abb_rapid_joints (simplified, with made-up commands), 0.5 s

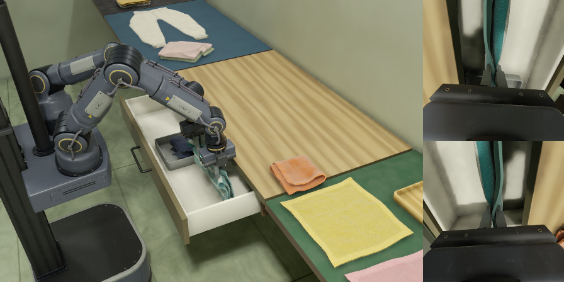R joints 27 29 -4 93 -19 45 -103, 446 -456 129, 7 -1 -100, 99 -12 7, 9. L joints -45 83 17 39 -32 71 -35, 464 -287 131, 7 -6 -100, -99 11 -7, 9. Torso joints 420. Base. Camera -71 -1370 1032, 38 71 -59, 87 -50 -4
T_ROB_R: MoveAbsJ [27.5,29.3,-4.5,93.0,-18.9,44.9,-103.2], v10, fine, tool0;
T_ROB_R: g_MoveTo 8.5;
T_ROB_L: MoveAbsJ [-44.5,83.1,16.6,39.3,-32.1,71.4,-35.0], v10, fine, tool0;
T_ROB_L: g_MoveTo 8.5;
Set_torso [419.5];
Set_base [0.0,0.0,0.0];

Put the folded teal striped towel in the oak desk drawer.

T_ROB_R: MoveAbsJ [31.4,33.4,-6.6,102.6,-21.6,30.0,-103.2], v200, fine, tool0;
T_ROB_R: g_MoveTo 5.9;
T_ROB_L: MoveAbsJ [-46.3,85.3,13.8,50.2,-33.7,62.1,-27.7], v200, fine, tool0;
T_ROB_L: g_MoveTo 5.7;
